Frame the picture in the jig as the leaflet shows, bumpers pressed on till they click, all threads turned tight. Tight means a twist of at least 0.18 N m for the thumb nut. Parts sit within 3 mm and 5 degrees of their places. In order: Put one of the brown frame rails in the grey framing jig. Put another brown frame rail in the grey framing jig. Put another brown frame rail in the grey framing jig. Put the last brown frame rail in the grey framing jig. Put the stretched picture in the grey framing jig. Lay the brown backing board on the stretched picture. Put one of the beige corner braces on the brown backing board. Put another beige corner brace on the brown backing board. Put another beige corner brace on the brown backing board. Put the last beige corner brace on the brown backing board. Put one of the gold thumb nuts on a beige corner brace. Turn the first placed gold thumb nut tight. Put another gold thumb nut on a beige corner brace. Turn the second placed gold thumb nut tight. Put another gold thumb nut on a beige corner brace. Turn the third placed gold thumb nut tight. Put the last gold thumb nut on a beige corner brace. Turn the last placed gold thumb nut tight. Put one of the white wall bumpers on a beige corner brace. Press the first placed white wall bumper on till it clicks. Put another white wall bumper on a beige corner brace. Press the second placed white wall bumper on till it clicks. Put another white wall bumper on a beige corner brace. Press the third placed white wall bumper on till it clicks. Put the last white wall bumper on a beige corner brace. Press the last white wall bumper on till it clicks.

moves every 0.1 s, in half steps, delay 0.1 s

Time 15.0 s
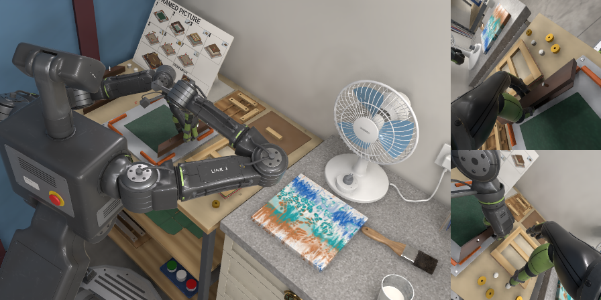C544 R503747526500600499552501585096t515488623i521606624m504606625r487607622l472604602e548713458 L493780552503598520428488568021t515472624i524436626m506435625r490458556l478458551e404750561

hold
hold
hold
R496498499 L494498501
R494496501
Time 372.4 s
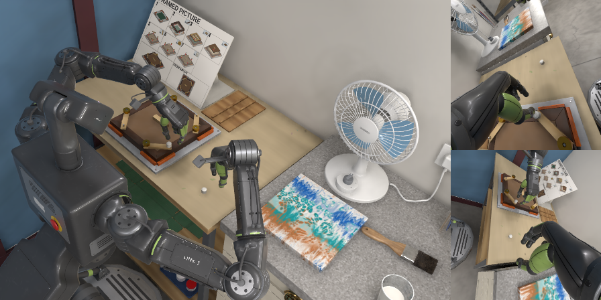C544 R520747476500600499473501596031t515524624i523570625m506570625r490541566l479539559e536737390 L486771536499600499409499541015t515474624i515433626m506457574r490460566l479461560e397735582

L566514414501468498500
L568524414500466500500
L567532415498466499500
L560534425500470497500
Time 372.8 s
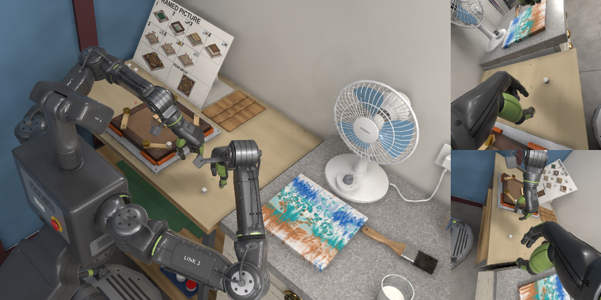C544 R520747475500600499473501596031t515524624i523570625m506570625r490541566l479539559e536737390 L501776517499600500402499518015t515474624i515433626m506457574r490460566l479461560e418729576

L549532435501474498500
L536526452501480498500
L522516469500488497500
L510506485500494497500
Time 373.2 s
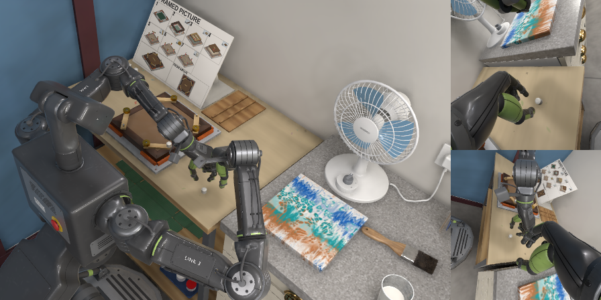C544 R520748475500600499473501596031t515524624i523570625m506570625r490541566l479539559e536737390 L511783504500600500400500500015t515474624i515433626m506457574r490460566l479461560e437730565

hold
L497498500
L497498500500500500500
L497500500
L497508500e501498498
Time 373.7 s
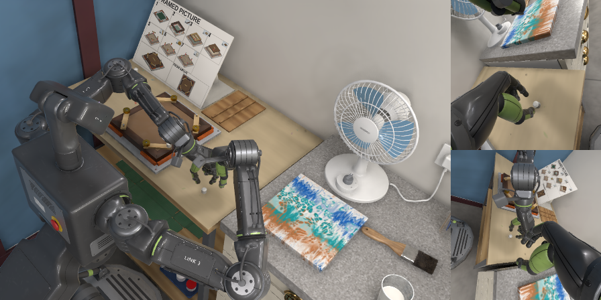C544 R520747475500600499473501596031t515524624i523570625m506570625r490541566l479539559e536737390 L512783503500600500400500499015t515474624i515433626m506457574r490460566l479461560e438730564

L496518502499500502500
L497528500
L497534500
L497528500
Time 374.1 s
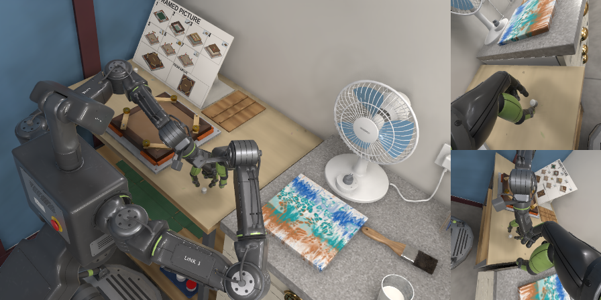C544 R520747475500600499473501596031t515524624i523570625m506570625r490541566l479539559e536737390 L511788503499600500400499499015t515474624i515433626m506457574r490460566l479461560e438731564

L497520500t500495500i500507500
L497512500
L496506499t500495500i501507499
Lt500496500i501507499
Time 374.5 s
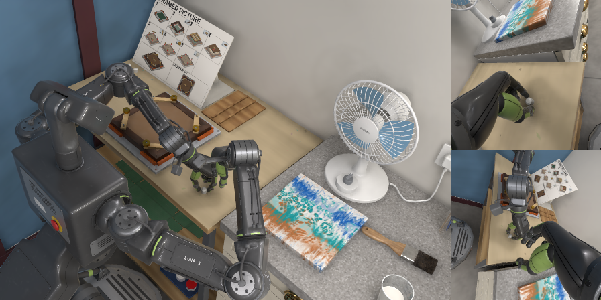C544 R520747475500600499473501596031t515524624i523570625m506570625r490541566l479539559e536737390 L511792503499600499400499499008t515470624i515439626m506457574r490460566l479461560e439735564

Lt500498500i501505500
Lt501496499i501505499r500500499
Lt501491497i501509496m500500497r500500497l500500498
Lt502487496i502512495
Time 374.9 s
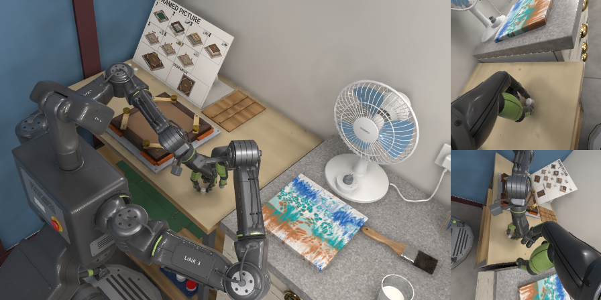C544 R520747475500600499473501596031t515524624i523570625m506570625r490541566l479539559e536737390 L511792503499600499400499499006t515470625i516441626m506457574r490460566l479461560e439735564

Lt501487496m500500497r500500497l501500497
Lt501487496i502512496m500500497r500500497
Lt501491498i501508498m500500497r500500497l501500497
Lt500495499i500505499m500500497r500500497
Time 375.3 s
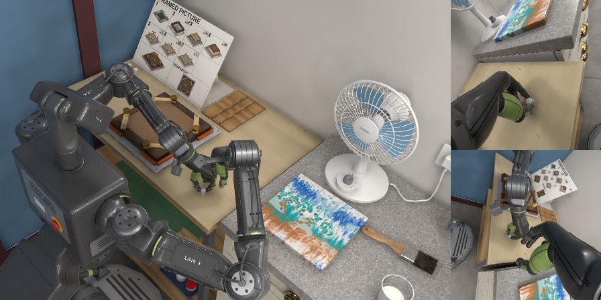C544 R520747475500600499473501596031t515524624i523570625m506570625r490541566l479539559e536737390 L511792503499600500400499499004t515468624i516442625m506456570r490460562l480461556e439735564

L497492500m500500497l500500498
L495482503500502500500i501506498r499499498l500499499
L484468513500510500500m500499498
L469456524500518500500
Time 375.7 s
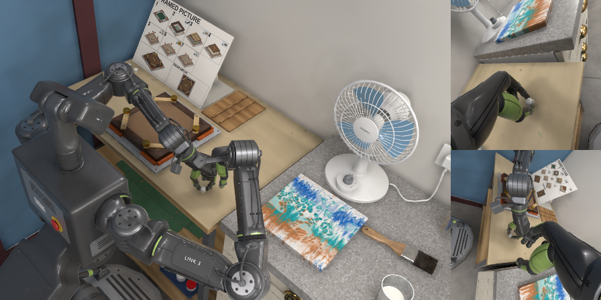C544 R520748475500600499473501596031t515524624i523570625m506570625r490541566l479539559e536737390 L511790504499600500400499501005t515469624i516441626m506456566r490460559l479460554e438734565

L449446539498528499500
L433442552498538499500t501493498r500499500l500499499e410480549
L423442562500546500500t501492498i501507498r500498499e395484549
L418444565500550500500t501490497i501509497m500500499l500499499
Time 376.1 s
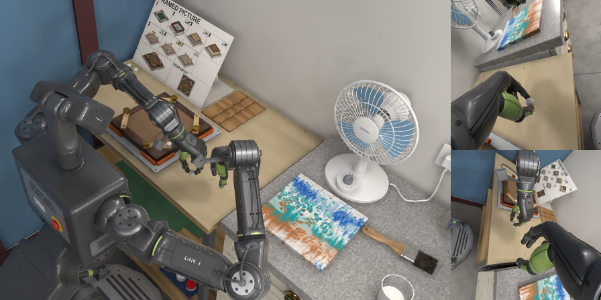C544 R520747475500600499473501596031t515524624i523570625m506570625r490541566l479539559e536737390 L499779513500600500403500524006t515469624i516441626m507455565r490459559l479459553e424730573

L417452567500552500500t501489497i502510497m500500498r500499498l500500499
L414458570499554502500t501488497i502512496l500500498
L410468572499554502500t501487496i502513495
L410476572499556502500m500500499r500499499
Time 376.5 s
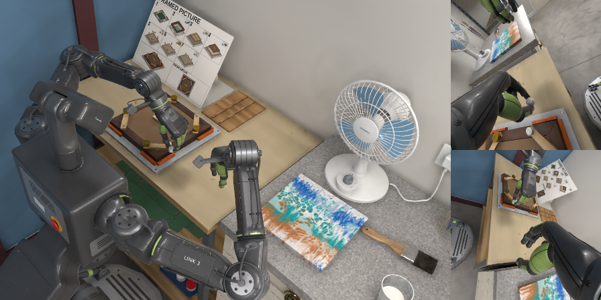C544 R520747475500600499473501596031t515524624i523570625m506570625r490541566l479539559e536737390 L482769528500600500419500559005t515468624i516442626m507455564r490458557l478459551e401732581

L410488572500556503500
L409498573500556503500i502512496e435522502
L409506573499556502500
L409512573499556502500
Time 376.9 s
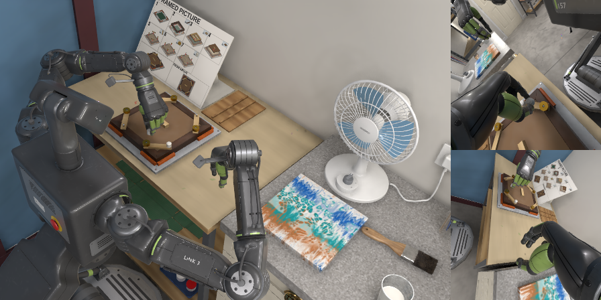C544 R520747475500600499473501596031t515524624i523570625m506570625r490541566l479539559e536737390 L463767544500600500449500586005t515468624i516442625m507455563r490457556l478459551e385739583

L410518572500556503500
L414522570500552503500
L428528558500544503500e472512496
L446530542500534503500e477508497
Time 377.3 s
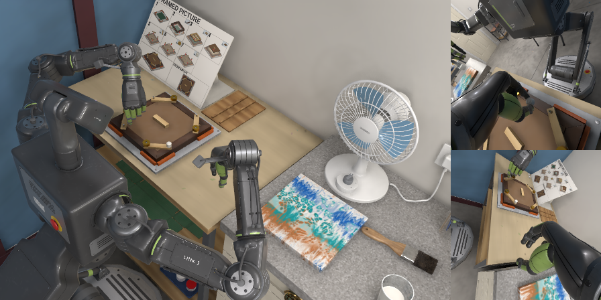C544 R520747476500600499473501596031t515524624i523570625m506570625r490541566l479539559e536737390 L445771559501600499486501599005t515468624i516441625m507455563r490457556l478459551e374743582

L467528525502520501500
L486522512502510501500t501490497i502511496
L495510503t501491498i502510497
Lt500495499i501506498
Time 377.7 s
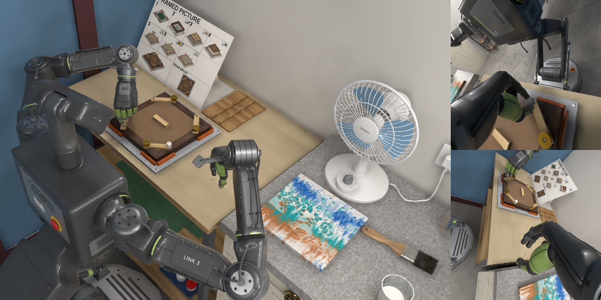C544 R520747475500600499473501596031t515524624i523570625m506570625r490541566l479539559e536737390 L439777564500600500499500600005t515468624i516442625m507455563r490457556l478459551e371745582

Lm500500501r500501501l501500501
Lm500500502r500501502l501500502
hold
hold
